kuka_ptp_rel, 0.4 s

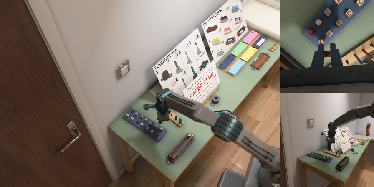R joints -17 45 -34 79 33 59 116, 681 -25 103, 10 6 -99, 64 -77 2, 13. Torso joints 455. Base. Camera 350 626 1389, 33 -48 -81, -88 -47 -7

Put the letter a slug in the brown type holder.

PTP_REL {A1 13.42, A2 -15.72, A3 14.98, A4 27.25, A5 17.14, A6 -14.51, A7 -45.16}
GRIP(0.0)
